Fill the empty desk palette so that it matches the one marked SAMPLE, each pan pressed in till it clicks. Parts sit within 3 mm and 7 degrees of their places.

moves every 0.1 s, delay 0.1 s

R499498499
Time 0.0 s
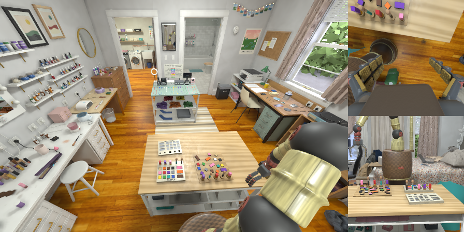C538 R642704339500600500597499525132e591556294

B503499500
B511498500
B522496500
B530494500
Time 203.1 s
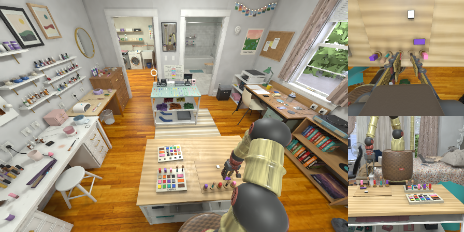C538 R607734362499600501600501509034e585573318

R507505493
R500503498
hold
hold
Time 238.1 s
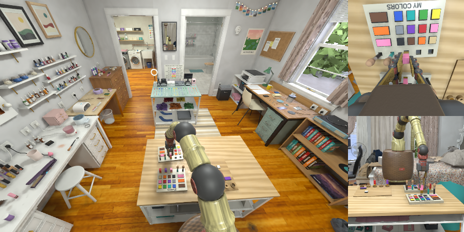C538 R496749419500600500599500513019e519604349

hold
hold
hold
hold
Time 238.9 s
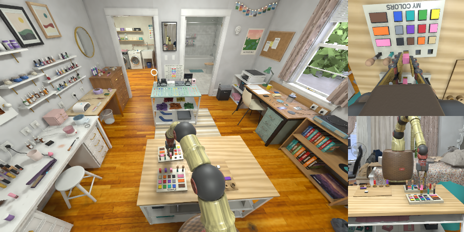C538 R496749419500600500599500513019e519604349

hold
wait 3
R501503500500499500500
R500507500
R500510500
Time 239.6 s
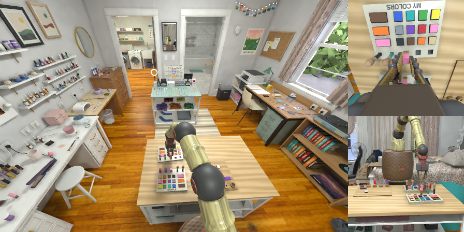C538 R496750420500600500599500513019e518604350

R501508500
R502505499
hold
hold
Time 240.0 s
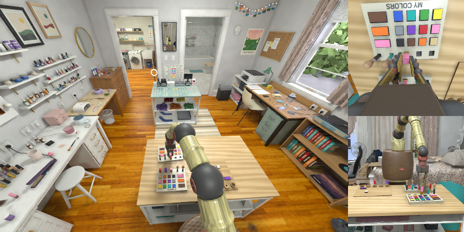C538 R496752421500600500599500514019e518607351

R501497498
R501490498
R501489498
hold
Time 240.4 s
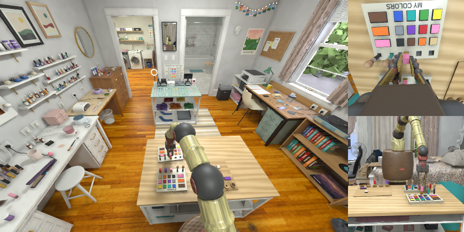C538 R496750420500600500599500513019e518606349

hold
hold
hold
hold
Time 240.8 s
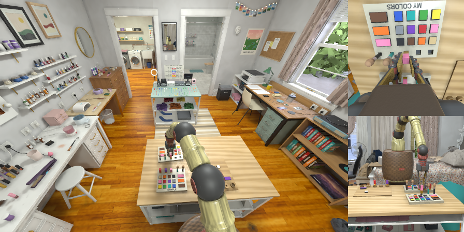C538 R496749419500600500599500513019e518605349

hold
R501501499
R502505500
R502508499
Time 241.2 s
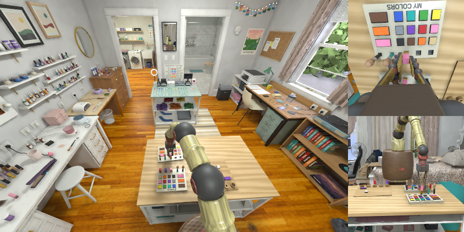C538 R496750420500600500599500513019e518605349

R501508499
R501504499
R501501500
hold
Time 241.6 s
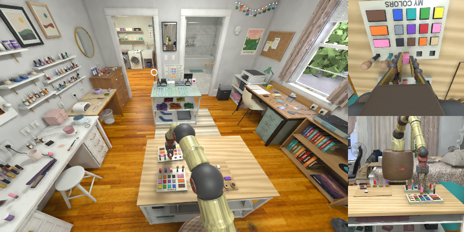C538 R496753419500600499599500513019e518608350

hold
R501503500501500500500
R501508500
R501507500
R501502500
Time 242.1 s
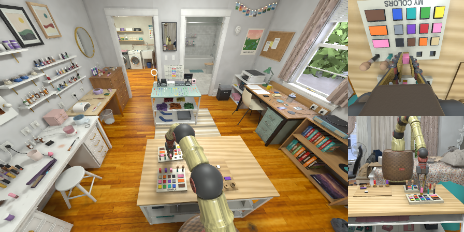C538 R496755420500600500599500513019e518609351

hold
hold
R501500500501500500516
hold
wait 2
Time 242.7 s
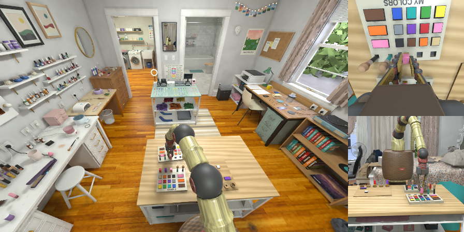C538 R496756420500600500599500513019e518610352

hold
hold
hold
hold
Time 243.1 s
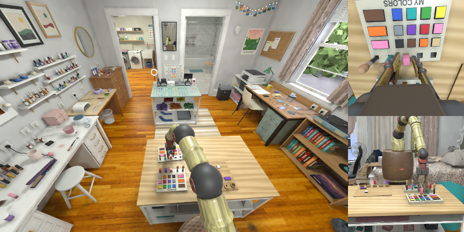C538 R496756420500600500599500513035e518610351

R501492498
R501482499
R502472500
R503467498
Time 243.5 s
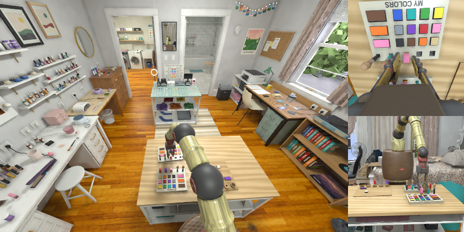C538 R496753419500600500599500513035e518607350

R510464491499501500500
R521462481
R532468472
R540480464
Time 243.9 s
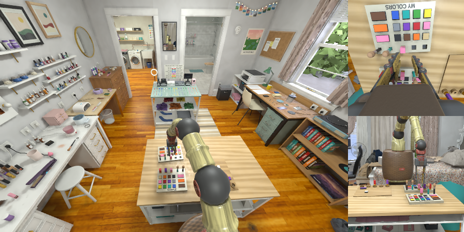C538 R502738415500600500599500512035e521595345

R543492460499501500500
R544497459
R544499460
R544499459
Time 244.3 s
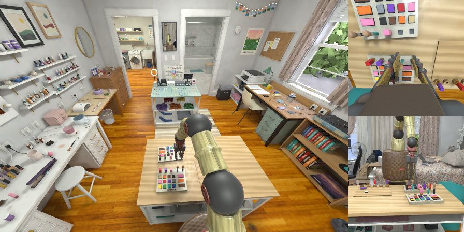C538 R518735400500600500599500512035e530583338

R544498459499501500500
R544498459
R544498460
R544499459
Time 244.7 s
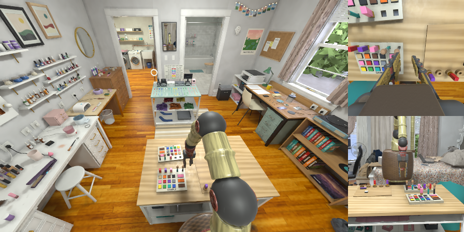C538 R533735386499600500599501511035e540576332

R543498460500501499500
R543499459
R543498460
R544499459
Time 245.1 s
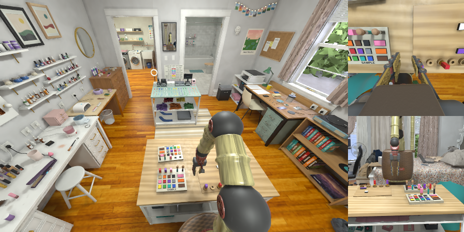C538 R553735368499600501600500510035e550571326

R540500463499501499500
R534502467
R524503478
R512505488
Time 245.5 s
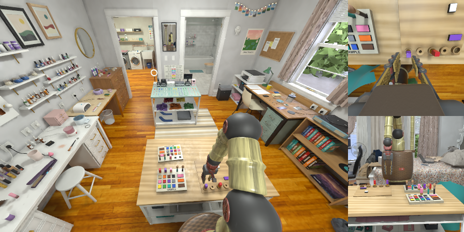C538 R568736354500600500600500509035e560568320

R503505496
hold
hold
hold
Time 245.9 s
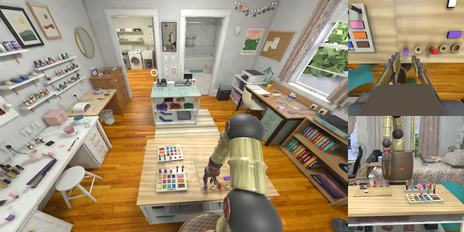C538 R570738352500600500600500509035e563570320

hold
hold
hold
R498499499
R498499499
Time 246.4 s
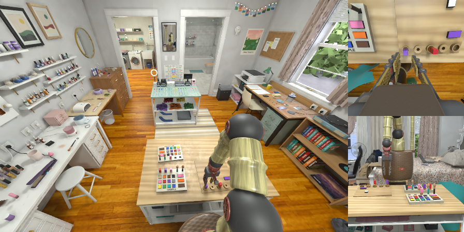C538 R570738352500600500600500509035e563570321

hold
hold
R499506499501501500500
R499515499
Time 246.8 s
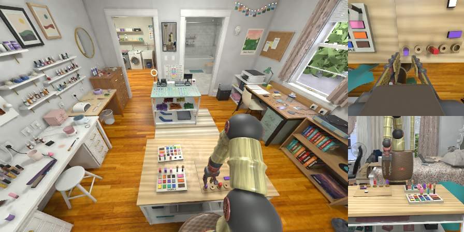C538 R570738352500600500600500509035e562570321

R499524498500501500500
R500527500
R500526499
R500521499
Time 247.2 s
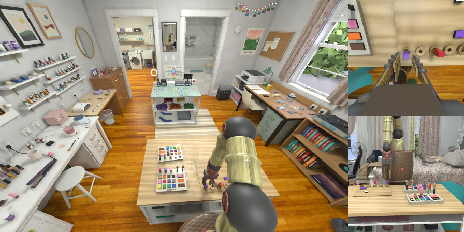C538 R570748352500600499600500508035e564577326

R499515498
R499510498
R499504498
R500500499
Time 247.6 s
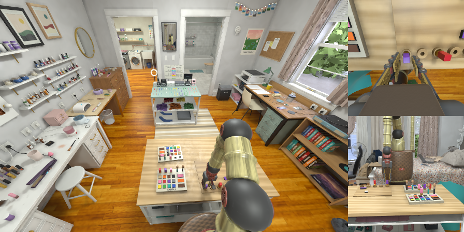C538 R570755352500600500600500508035e565583331

hold
Re503499509
hold
hold
hold
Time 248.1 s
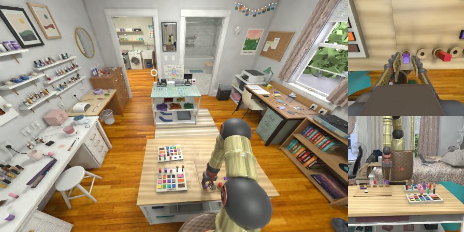C538 R570755352500600500600500508035e565584332

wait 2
R499499499500500500475
Re501500505
hold
R500498499
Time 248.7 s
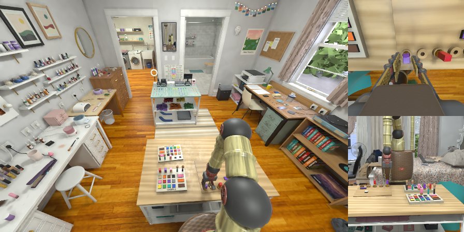C538 R570755352500600500600500508035e565584332

hold
hold
hold
hold
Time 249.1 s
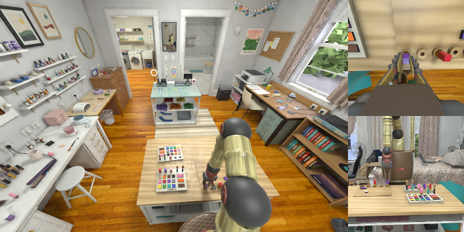C538 R570755352500600500600500508020e565584332

R499494499
R499485499
R496479503
R492478509
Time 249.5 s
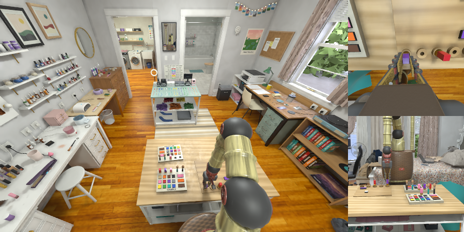C538 R570754352500600500600500508019e565582331

R483483521500499500500
R473489534
R466495544
R464498547500499501500
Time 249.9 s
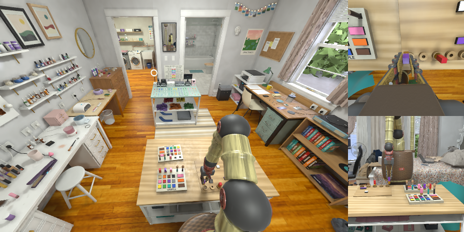C538 R563746361501600500600499508019e558577331

R465499545
R466498545501499501500
R466498545
R465498545
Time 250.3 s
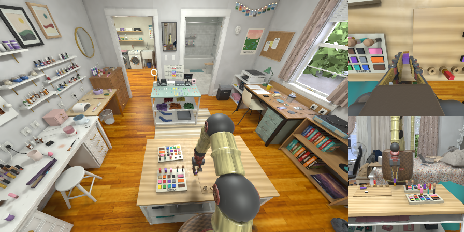C538 R549746379501600499600500510019e549581336

R465499545501499500500
R465499545
R465499545501499501500
R465498545501499501500
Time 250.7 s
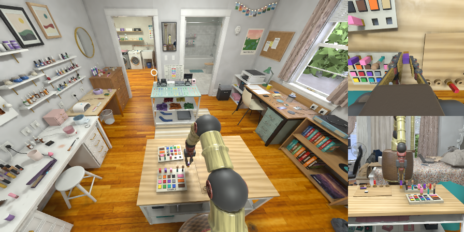C538 R535746398501600499599499511019e540588343

R464498544
R462498541501499500500
R460500532
R461501519501499501500
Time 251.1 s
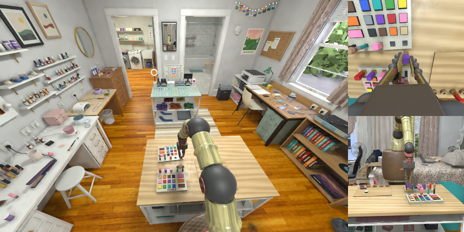C538 R520746416501600499599499512019e532597348

R471504507501499501500
R486505500
R497505499
hold
